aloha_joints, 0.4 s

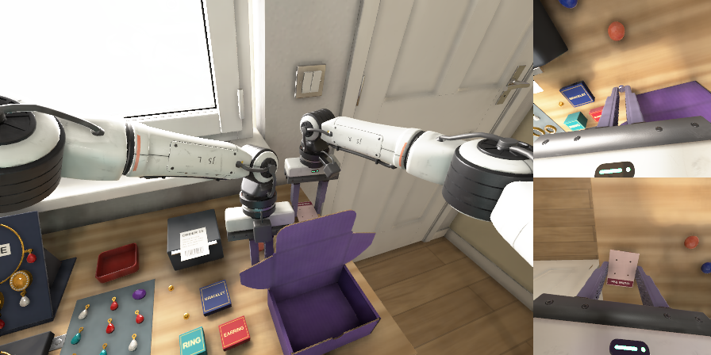R joints 88 16 -99 48 -85 82 -151, 618 -174 45, 0 0 -100, -4 100 0, 57. L joints 103 -4 -125 68 -47 71 59, 433 -33 40, -26 -1 -97, 7 -100 -1, 13. Torso joints 281. Base. Camera 157 -10 515, 80 -9 -60, -11 -99 0
[1.802, -0.078, -2.185, 1.180, -0.821, 1.238, 1.033, 0.10, 1.540, 0.286, -1.720, 0.831, -1.487, 1.434, -2.639, 0.45, 0.281, 0.000, 0.000, 0.000]

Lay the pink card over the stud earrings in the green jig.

[1.971, 0.045, -2.122, 1.324, -0.852, 1.319, 0.911, 0.08, 1.691, 0.326, -1.673, 0.906, -1.441, 1.592, -2.543, 0.43, 0.281, 0.000, 0.000, 0.000]
